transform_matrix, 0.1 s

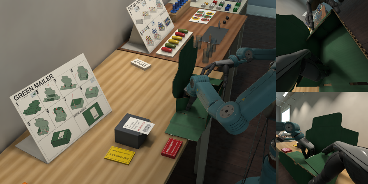R 387 -36 939, 7 74 -67, 89 26 38, 96, tips 15 -8 123, 21 102 125, 4 106 125. L 468 125 868, 16 10 -98, -49 87 0, 0, tips 18 -37 125, 20 -50 123, 4 -48 122. Base. Camera 68 1526 1912, 35 -75 -55, -91 -42 0
right matrix: -0.454 0.888 0.067 0.387 0.619 0.260 0.741 -0.036 0.640 0.378 -0.669 0.939; gripper: 0.096; thumb: 0.015 -0.008 0.123; index: 0.021 0.102 0.125; middle: 0.004 0.106 0.125
left matrix: -0.855 -0.493 0.161 0.468 -0.484 0.870 0.097 0.125 -0.188 0.005 -0.982 0.868; gripper: 0.000; thumb: 0.018 -0.037 0.125; index: 0.020 -0.050 0.123; middle: 0.004 -0.048 0.122
base: 0.000 0.000 0.000

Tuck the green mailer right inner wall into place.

right matrix: -0.418 0.904 0.089 0.391 0.711 0.264 0.651 -0.035 0.565 0.336 -0.754 0.937; thumb: 0.015 -0.007 0.124; index: 0.021 0.106 0.124; middle: 0.003 0.105 0.126
left matrix: -0.857 -0.491 0.155 0.465 -0.483 0.871 0.091 0.123 -0.180 0.003 -0.984 0.863; thumb: 0.024 -0.064 0.113; index: 0.020 -0.031 0.112; middle: 0.005 -0.043 0.119
